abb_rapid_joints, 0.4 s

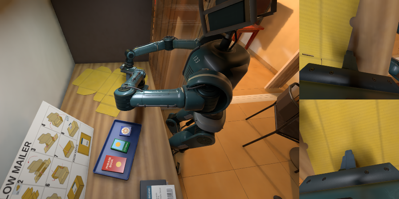R joints 70 22 -82 66 85 -72 -54, 548 -80 17, -1 27 -96, 100 8 1, 0. L joints 82 21 -107 100 80 -73 -3, 397 44 12, -1 1 -100, -100 -9 1, 0. Torso joints 407. Base. Camera 138 659 743, 19 -64 -74, -93 -35 6
T_ROB_R: MoveAbsJ [69.7,22.4,-82.5,66.4,85.4,-72.2,-53.7], vmax, fine, tool0;
T_ROB_R: g_MoveTo 0.0;
T_ROB_L: MoveAbsJ [82.0,20.9,-106.8,99.9,79.7,-72.6,-3.4], vmax, fine, tool0;
T_ROB_L: g_MoveTo 0.0;
Set_torso [406.9];
Set_base [0.0,0.0,0.0];

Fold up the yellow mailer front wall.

T_ROB_R: MoveAbsJ [68.7,21.6,-82.8,64.7,85.3,-71.5,-54.7], vmax, fine, tool0;
T_ROB_R: g_MoveTo 0.3;
T_ROB_L: MoveAbsJ [83.0,20.9,-105.9,99.2,80.5,-73.4,-4.2], vmax, fine, tool0;
Set_base [0.0,0.1,0.0];
